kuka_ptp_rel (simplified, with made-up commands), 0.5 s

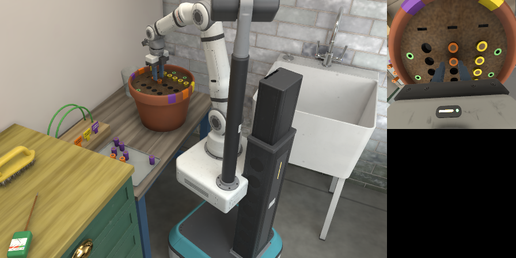R joints 7 13 109 0 57 -9, 518 -61 249, 0 0 -100, 3 -100 0, 32. Torso joints 387. Base. Camera -576 920 1046, 52 -60 -61, -75 -67 1

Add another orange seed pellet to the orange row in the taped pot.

PTP_REL {A1 -13.13, A2 -4.50, A3 2.61, A4 0.44, A5 2.20, A6 14.77}
